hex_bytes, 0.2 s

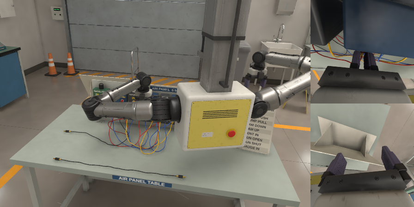R 620 500 1359, 0 100 0, 99 0 15, 94. L -54 631 1312, 2 99 10, 98 0 -17, 13. Base. Camera 828, 1 43 90, 100 -3 0

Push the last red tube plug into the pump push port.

8008008008008008000008457FE801800800800FFC800800800
